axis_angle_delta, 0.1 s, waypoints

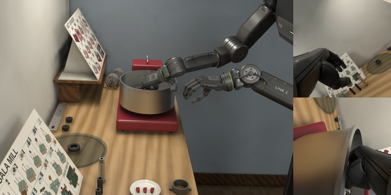R 622 -161 154, 5 -59 -81, 100 7 1, 20, tips 13 16 104, 13 62 106, 5 36 60, -9 34 51, -19 34 46. L 501 230 302, 57 0 -82, -82 0 -57, 22, tips 12 -22 104, 18 -57 106, 3 -57 106, -11 -58 102, -23 -59 92. Base. Camera 700 1356 795, -4 -91 -40, -100 3 5

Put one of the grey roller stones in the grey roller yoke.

right position: 0.0 0.0 2.7; rotation: -0.76 0.54 -0.37 0.1; gripper: 2.0; thumb: 0.1 -0.1 0.0; index: 0.1 0.0 0.0; middle: 0.0 0.0 0.1; ring: 0.0 0.0 0.1; little: 0.1 -0.1 0.3
left position: 0.0 0.0 0.0; rotation: -0.31 0.87 0.38 0.4; index: 0.0 0.0 0.0; middle: 0.0 0.0 0.0; little: -0.1 0.0 0.0
base: 0.0 0.0 0.0
